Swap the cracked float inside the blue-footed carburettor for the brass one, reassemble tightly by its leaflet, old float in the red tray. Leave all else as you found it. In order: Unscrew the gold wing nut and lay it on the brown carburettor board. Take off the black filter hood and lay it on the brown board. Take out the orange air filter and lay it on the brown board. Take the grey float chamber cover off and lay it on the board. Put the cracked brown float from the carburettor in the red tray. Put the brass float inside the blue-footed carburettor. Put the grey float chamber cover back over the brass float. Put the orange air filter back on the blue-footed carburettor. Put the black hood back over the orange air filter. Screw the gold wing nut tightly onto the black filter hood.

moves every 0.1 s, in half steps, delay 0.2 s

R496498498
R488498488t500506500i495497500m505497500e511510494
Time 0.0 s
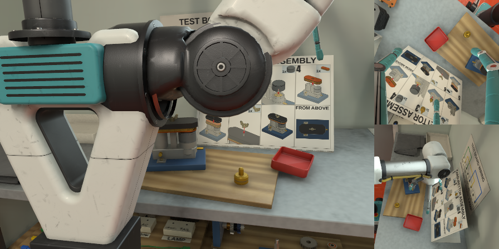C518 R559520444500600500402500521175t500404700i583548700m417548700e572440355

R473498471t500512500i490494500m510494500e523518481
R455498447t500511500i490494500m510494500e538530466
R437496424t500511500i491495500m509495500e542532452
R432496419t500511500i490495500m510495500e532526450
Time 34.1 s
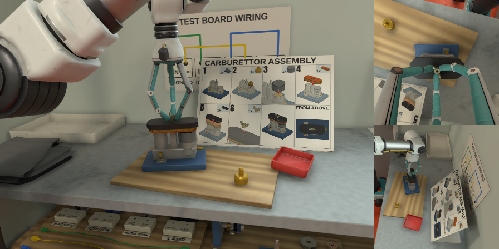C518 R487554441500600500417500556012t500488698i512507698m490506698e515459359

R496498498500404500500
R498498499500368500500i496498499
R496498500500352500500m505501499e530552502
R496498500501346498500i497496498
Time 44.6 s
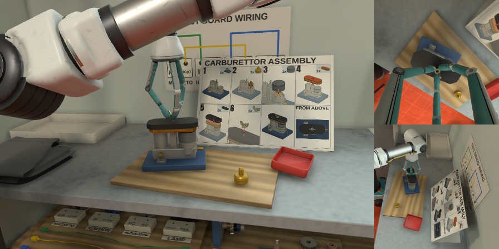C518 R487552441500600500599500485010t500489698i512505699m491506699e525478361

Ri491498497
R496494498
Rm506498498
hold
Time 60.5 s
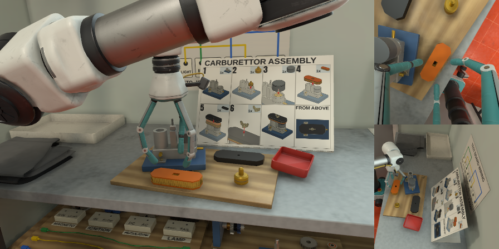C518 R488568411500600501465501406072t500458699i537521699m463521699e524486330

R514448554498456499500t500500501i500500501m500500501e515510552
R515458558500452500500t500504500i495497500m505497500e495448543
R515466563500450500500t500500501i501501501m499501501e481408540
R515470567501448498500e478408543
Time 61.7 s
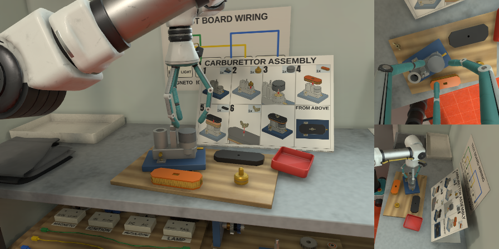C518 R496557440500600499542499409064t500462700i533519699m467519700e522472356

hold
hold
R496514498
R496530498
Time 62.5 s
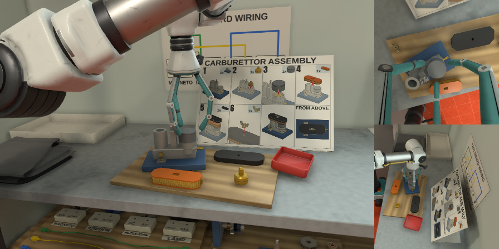C518 R496563440500600499544499410064t500462700i533519699m467519700e523474357

hold
R496500498500500500500t500503500i498499500m503498500
Rt500505500i496498500m505497500
Rt500505500i496498500
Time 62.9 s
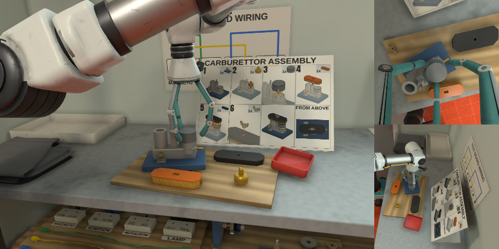C518 R497566440500600500544500410064t500462700i533519699m467519700e524475357

Rt500505500i496498500m505497500
Rt500505500i496498500m505497500
Rt500505500i496498500m505497500
Rt500501500i496497500m500500499
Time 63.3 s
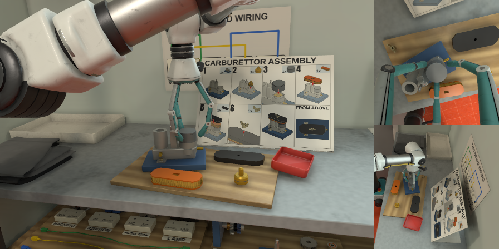C518 R496566440500600500544500410052t500468700i529517699m472516700e524475358

Ri496497500m500500499
Rt500505499i495497499m507496498
Rt500515496i484491495m520488495
Rt500524493i473485490m531482490
Rt500526492i469483488m533480488
R497494497m533480487
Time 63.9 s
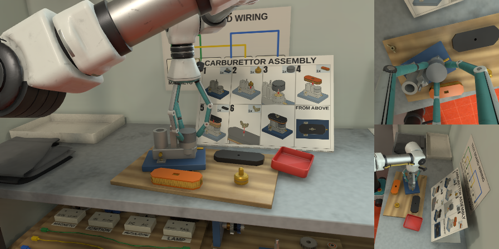C518 R497566440500600500544500410046t500471700i525514700m474515699e524475358

R497488497
R497478497
R496458498m532479487
R499444497
R505442493
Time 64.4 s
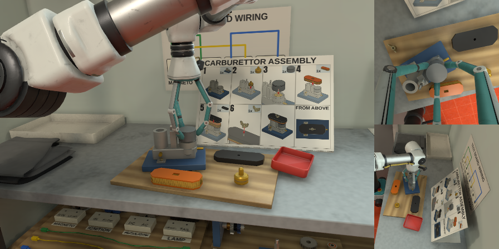C518 R496565440500600500544500410043t500473699i524513699m475516699e524475357

R512450486
R529478473
R544506462
R547524459
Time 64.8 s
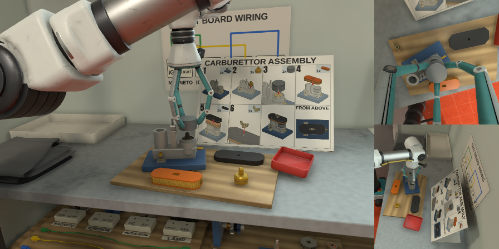C518 R498557439500600500544500410043t500473699i524513699m475516699e523473355

R542528461i470485489m531478488
R536526465e523592462
R533526468e523608466
R532526470e518600468
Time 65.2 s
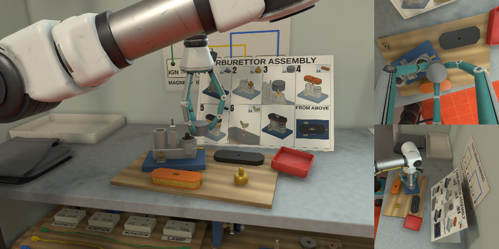C518 R506560433500600500544501410043t500473699i523514699m475515699e526483347

R535538469m533479487e504548465
R539556464e490488457
R543572459e483456454
R537578463
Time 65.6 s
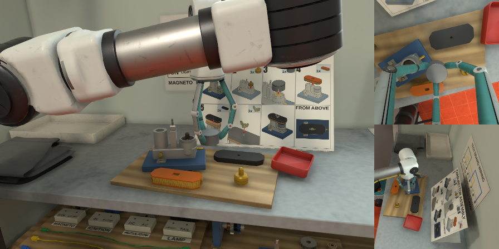C518 R512566428500600500544501410043t500473699i523514699m474514699e529497341

R527576472t500524493i470484488m534481487
R515562485
R505544493t500517496i478489493m524486493
R501524498t500505499i493497499m507495499
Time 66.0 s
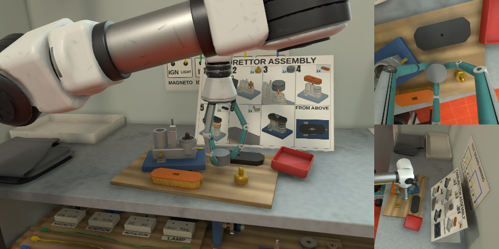C518 R517577424500600500544500410043t500473699i523514699m474514699e527492336

Rt500499500i500501500m499500500
Rt500499500i501500500
Rt500498500i502500500m499500500
Rt500498500i502501500m499500500
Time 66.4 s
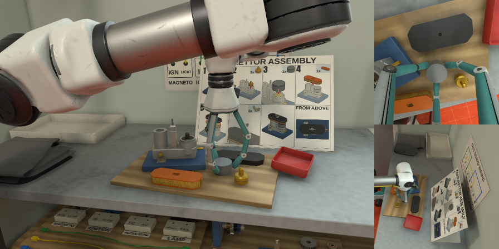C518 R518583423500600500544500410047t500472699i524515699m472516700e527492336

Rt500494500i506503500m495503500
Rt500493500i506503500
Rm498502499
Ri502501500
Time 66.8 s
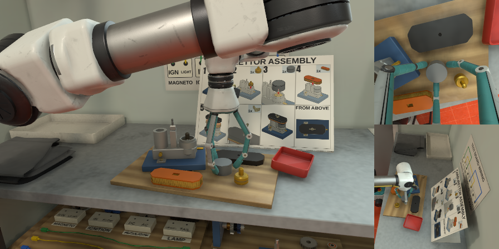C518 R518583423500600500544500410056t500466699i529517699m468517700e527492336

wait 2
R496478498
R496454500
R486418507
R477398514t500502500i498498500m502499500
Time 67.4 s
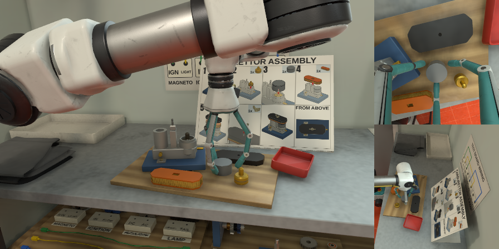C518 R518582423500600500544500410061t500463699i532519699m468518699e527492336

R467406523t500507500i493496500m507496500
R461428527t500511500i490494500m510494500
R459448531t500511500i490494500m510494500e516540539
R459458531t500511500i491495500m510495500e507500540
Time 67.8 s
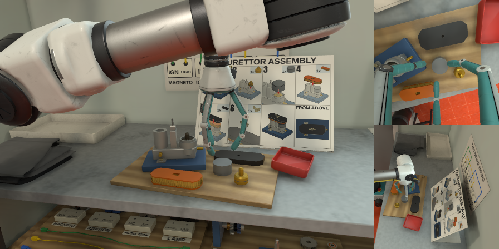C518 R515569425500600500544500410055t500466699i529517699m470517699e527492336

R449464539t500503500i495497499m505498499e491430546
R429470555t500511497i485491495m515492495e478384562
R419478564t500502500i498499500m501499500
R423488559t500506499i493496498m507496498
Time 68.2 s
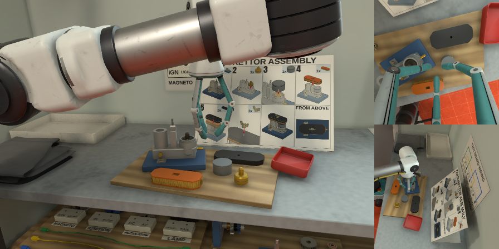C518 R509562430500600500543500410028t500480699i517510699m483510699e528492343

R443496543t500497502i506504503m494503503
R467498523m496502502
hold
hold
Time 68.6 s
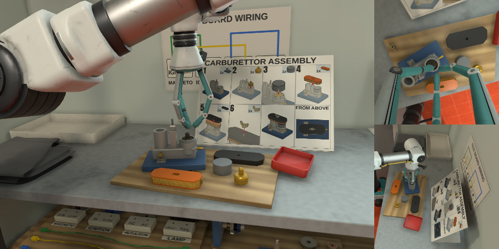C518 R498559439501600499544499410014t500485698i511506698m489506697e523474355

hold
hold
R496514498
R498530499
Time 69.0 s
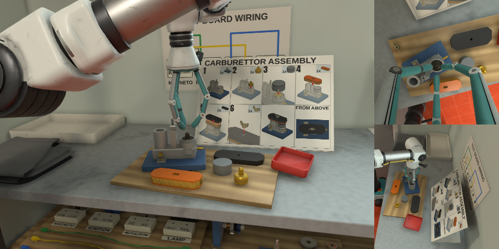C518 R496559440500600500544500410023t500482699i516509700m485509699e523473356

R498540499500498500500
R498538499t500502500i497498500m502499500
R496526498t500505500i495497500m504498500
Rm504498500
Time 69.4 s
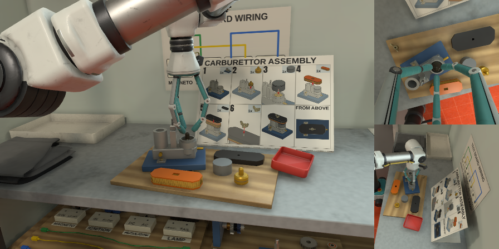C518 R496562440500600500544500410023t500482699i516509700m485509699e523474357

Rt500505500i495497500m504498500
Rt500505500i495497500m504498500
Rt500505500i495497500m504498500
Rt500502499i497498498m502498499
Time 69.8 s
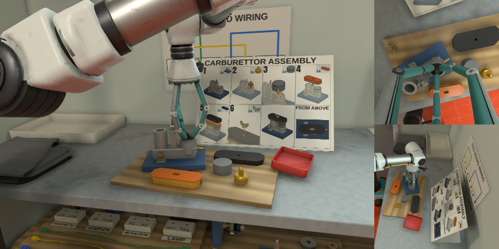C518 R496567440500600500544500410013t500487699i511507700m488507699e524475358

Rt500505498i491495496m508495497
R498496499t500506497i490494495m509495496
R498478499i491495496
R498456499i492495497
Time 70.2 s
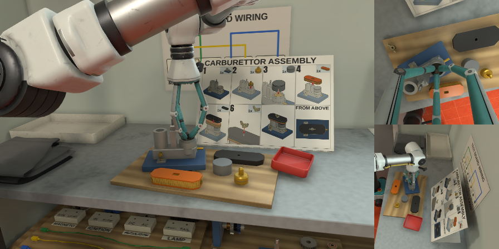C518 R496567440500600500545500410008t500490699i508505700m490506700e524475358

R501432498
R506420496
R523434492
R547460487
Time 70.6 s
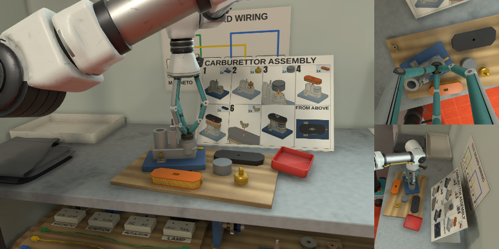C518 R496562440500600500545500410008t500490699i508505699m490506699e523473357

R579492481
R610514477
R631528472e529596456
R643534469e527600457
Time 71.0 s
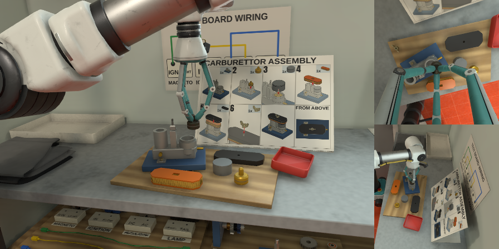C518 R503554439500600500544500410008t500490699i508505699m490506699e524475352

R646538468e521594465
R648538467
R648538467
R648538469
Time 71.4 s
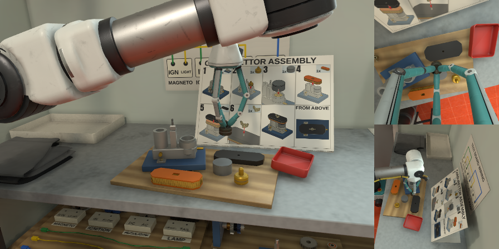C518 R525559435499600501544501410008t500490699i508505699m490506699e528490345

R641536468
R630534470
R604528474
R574524479
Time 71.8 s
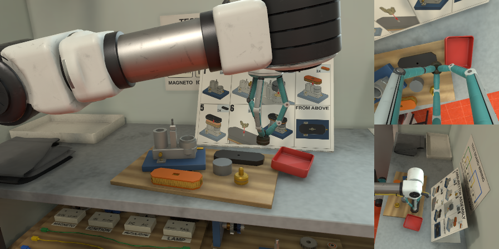C518 R549566431499600500544501410008t500490699i508505699m490506699e529499343

R542514487
hold
hold
hold
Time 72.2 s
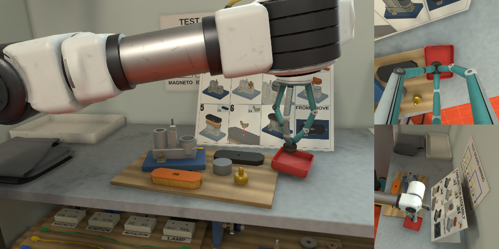C518 R564570427499600500544500410008t500490699i508505699m490506699e530500344

R497498497501500498500i491496497m508494497
hold
hold
hold
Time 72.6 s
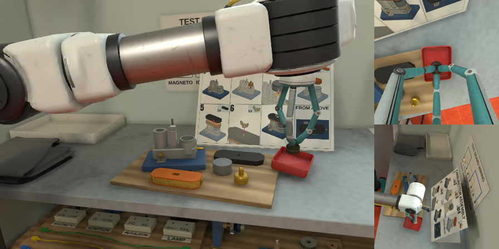C518 R565570427500600500544500410008t500490699i508505699m490505699e530500344

R495510496t500503499i495497498m507498497
R495522496
R495534496i496496498
R497538497e503518503
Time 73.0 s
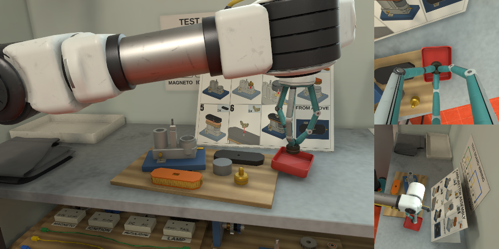C518 R565571427500600500544500410008t500490699i507505699m490505699e530500344

R497536497e501506503
R495528496t500503499i496498498m505498498e500494504
R497516497t500501500i498499500m501499500
Rt500499500i500501500m499500500
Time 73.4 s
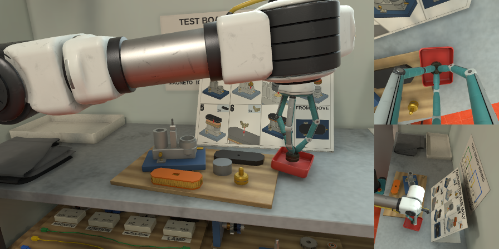C518 R565576427500600500544500410008t500489699i508505699m490506699e530502344

Rt500498500i501501500m499500500
Rt500498500i501501500m498501500
Rt500497500i502501500m498501500
Rt500494500i506503500m495503500
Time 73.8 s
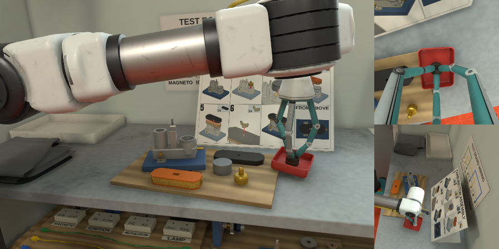C518 R565579427500600500544500410011t500488699i509506700m489506699e530501344

Ri506503500
hold
Rt500499500
hold
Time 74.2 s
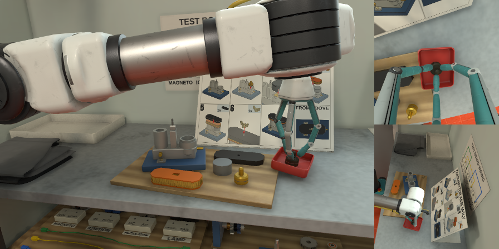C518 R565579427500600500544500410023t500482699i515509700m484509699e530501344

hold
hold
hold
R494496493
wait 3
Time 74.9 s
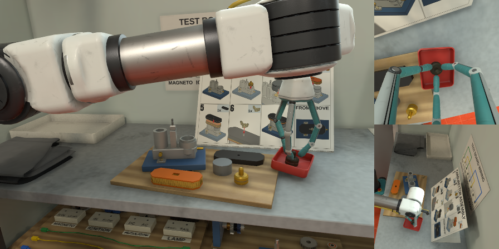C518 R565579427500600500544500410025t500481699i516510700m484509699e530501344

hold
hold
R495476496
R490458494t500499500i499499499
R473448487t500503499i494496498m505497499e493464486
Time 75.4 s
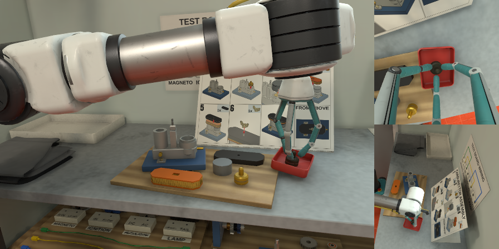C518 R565579427500600500544500410025t500481699i516510700m484509699e530501344

R451452473t500501500i500499500m501500500
R418460457t500503500i496498499m504498499
R389472438499500502500t500499501i503502501m498502501
R368480427
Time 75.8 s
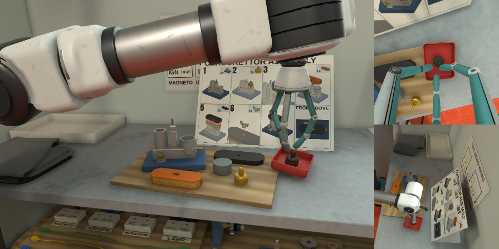C518 R560572425501600500545500411020t500483699i514508699m486508699e529495342

R359484422
R368488427
R383494438
R415508456
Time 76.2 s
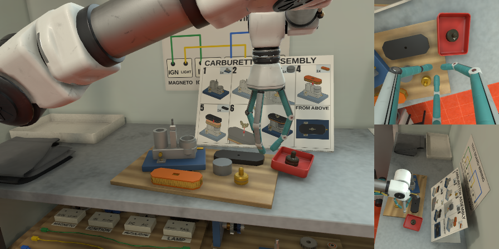C518 R541569415501600500545500411023t500482699i516509700m485509700e522480330

R444518472
R471518486
hold
hold
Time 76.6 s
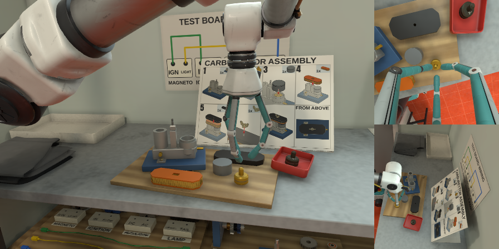C518 R528571408500600500545500410023t500482699i516509700m484509700e516473322

hold
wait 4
R497498501
hold
hold
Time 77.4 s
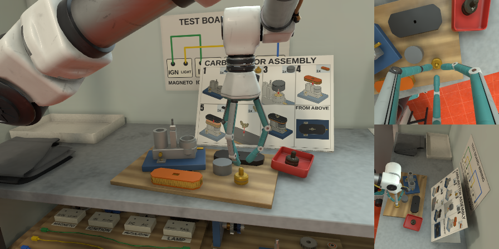C518 R527572407500600500545500410023t500482699i516509700m484509700e516473322

hold
hold
R498514499
R500530500
R500540500
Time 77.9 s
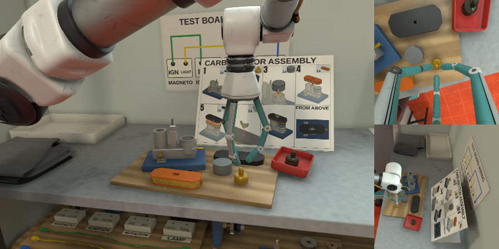C518 R527572407500600500545500410023t500482699i516509700m484509700e516473322

R500538500t500503500i497499500m502498500
R498526499t500505500i496497500m504497500
Rt500505500i496497500m504497500
Rt500505500i496497500m505498500
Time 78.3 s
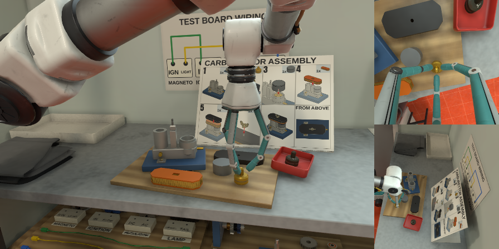C518 R527578408500600500545500410020t500484699i514508700m486508700e518475324

Rt500505500i495498500m505498500
R498498499t500505500i495498500m505497500
Rt500502499i496498498m503498498
Rt500506497i491495496m508495496
R498494499t500507497m509495496
